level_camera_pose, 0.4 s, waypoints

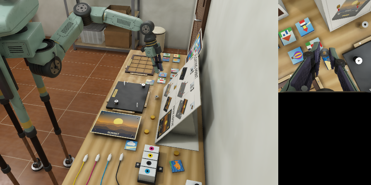R 117 652 1047, 28 94 -20, -62 1 -79, 19. Base. Camera 757, 1 62 78, 100 -1 0
R529663512528594480438501421019 B500500500

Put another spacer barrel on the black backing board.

R490663504516594470411500455010
